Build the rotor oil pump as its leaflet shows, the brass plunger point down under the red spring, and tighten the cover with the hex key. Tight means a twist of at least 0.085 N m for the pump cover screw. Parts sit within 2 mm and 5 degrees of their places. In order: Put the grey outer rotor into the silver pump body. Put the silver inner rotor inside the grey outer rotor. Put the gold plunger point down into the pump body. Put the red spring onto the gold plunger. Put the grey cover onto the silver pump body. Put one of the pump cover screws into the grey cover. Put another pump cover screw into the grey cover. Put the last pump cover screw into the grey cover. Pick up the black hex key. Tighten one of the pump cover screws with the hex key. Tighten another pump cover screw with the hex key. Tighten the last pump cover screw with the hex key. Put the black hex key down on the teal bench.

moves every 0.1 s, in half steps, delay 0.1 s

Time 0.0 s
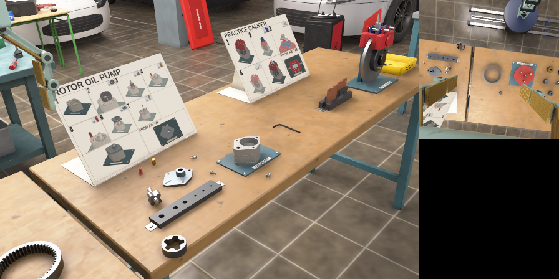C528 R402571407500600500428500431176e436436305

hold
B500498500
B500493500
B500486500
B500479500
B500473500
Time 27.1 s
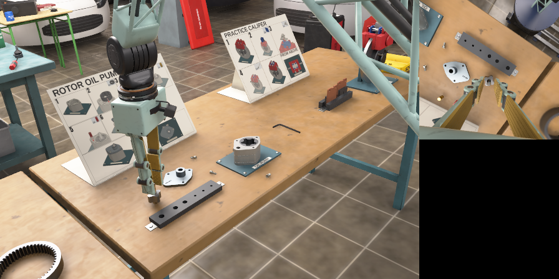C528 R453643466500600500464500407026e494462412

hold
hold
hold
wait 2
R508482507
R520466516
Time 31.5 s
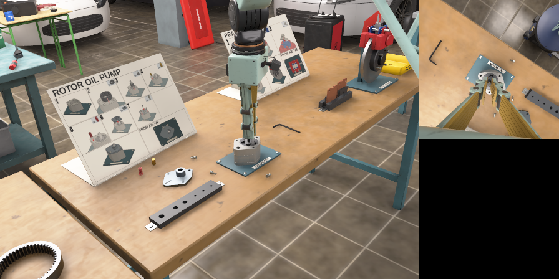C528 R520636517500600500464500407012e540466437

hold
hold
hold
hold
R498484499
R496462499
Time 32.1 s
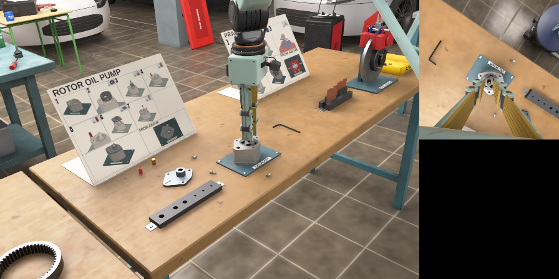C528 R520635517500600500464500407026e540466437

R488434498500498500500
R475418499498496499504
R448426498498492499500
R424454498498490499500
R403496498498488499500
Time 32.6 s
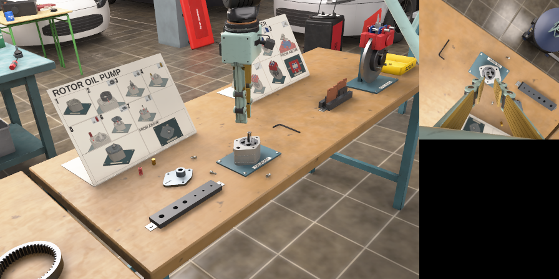C528 R509618516500600501469500405030e536458429

R390528498498486499500
R384548496500484500500
R384552496501484503500
R386552496501484503500
R386554496501484503500
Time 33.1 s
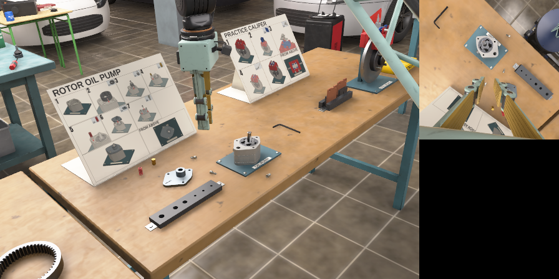C528 R482627515501600499481500402030e516471432

R387554495501484503500
R391552496503486503500
R398554499503488503500
R413550498503488503500
R439542497502490505500
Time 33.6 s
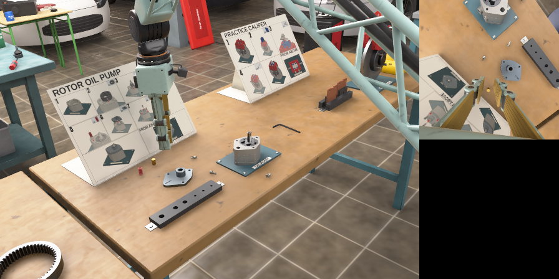C528 R450642514502600499496499400030e498488434

R465530498
R485516501
R496506500501500503500
hold
hold
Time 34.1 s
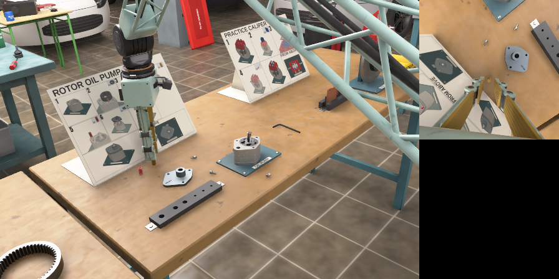C528 R445647514501600500498500400030e495491434

hold
hold
hold
R502508501
R504518501
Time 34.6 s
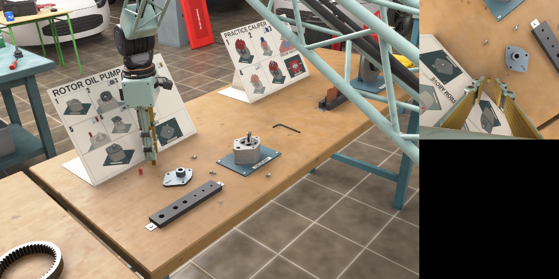C528 R446647514500600500498500400030e495491434

R504522501
R500520500
R500510500
R500504500
hold
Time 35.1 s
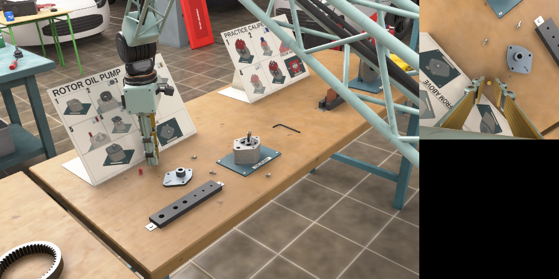C528 R446651514500600500498500400030e495494435

R500500500500500500470
hold
hold
hold
hold
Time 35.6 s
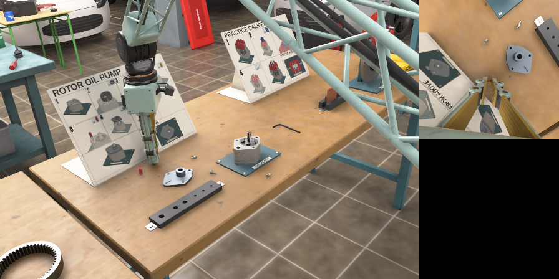C528 R446651514500600500498500400011e495494435

hold
hold
hold
R513484499
R531470497500504500500
R560462494499510502500
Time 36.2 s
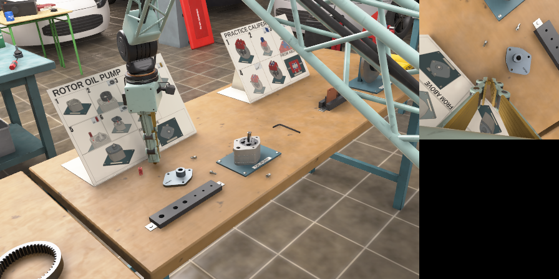C528 R449648514500600501497501400010e497490435

R584470492500512500500
R606468490498516499500
R619464489496518499500
R624462488496518499500
R623462490497518497500
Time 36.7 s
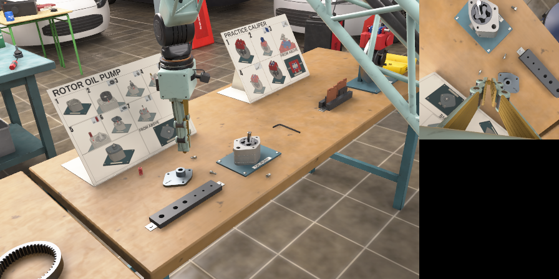C528 R481638511498600502480501402010e515472433

R624464488496518494500
R619468489495518496500
R603482491497516497500
R584498492497512497500
R553514496498508495500
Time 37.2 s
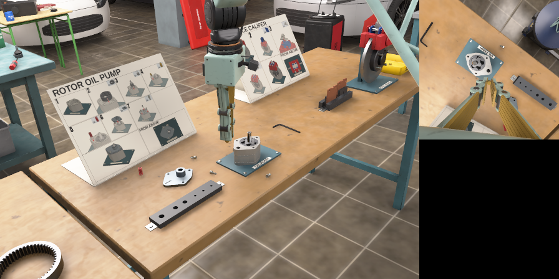C528 R507633508498600501467500406010e534461431

R528518500
R509514499
hold
hold
hold
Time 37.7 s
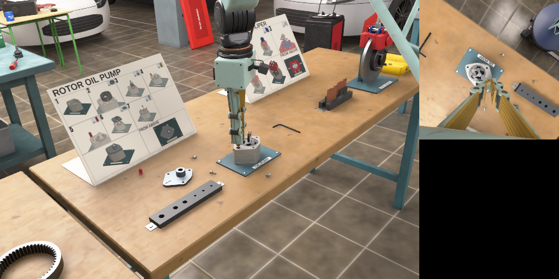C528 R511635508500600500465500406010e534463433

hold
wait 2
R500504500
R499510502
R499514502
R500516500
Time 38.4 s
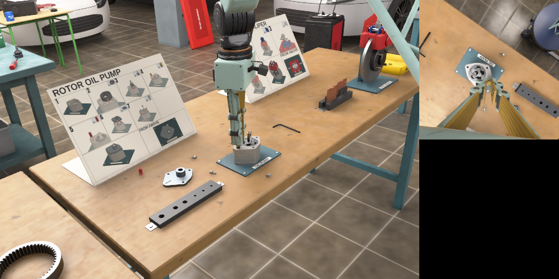C528 R511637508500600500465500406010e534464434

R500516500
R500514500
R500508500
hold
hold
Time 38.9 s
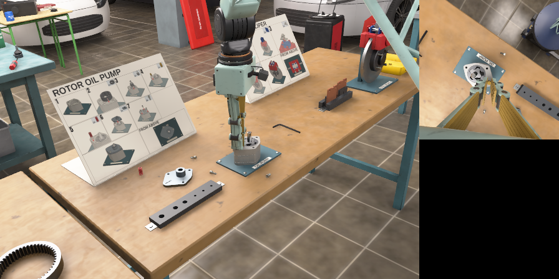C528 R511640508500600500465500406010e534466435

hold
R500500500500500500512
hold
hold
hold
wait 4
